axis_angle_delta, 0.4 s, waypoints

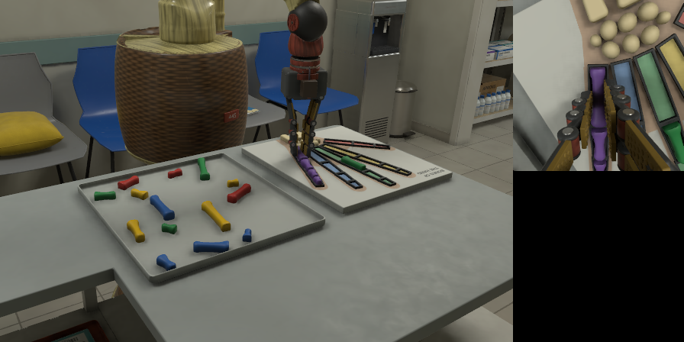R 526 -133 862, 1 -1 -100, 63 77 0, 14. Base. Camera 1137 -1062 1289, -57 72 -40, 78 63 2

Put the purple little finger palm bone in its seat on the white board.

position: 0.0 0.0 -0.1; rotation: -0.95 -0.25 -0.20 0.1; gripper: 2.9
base: 0.0 0.0 0.0
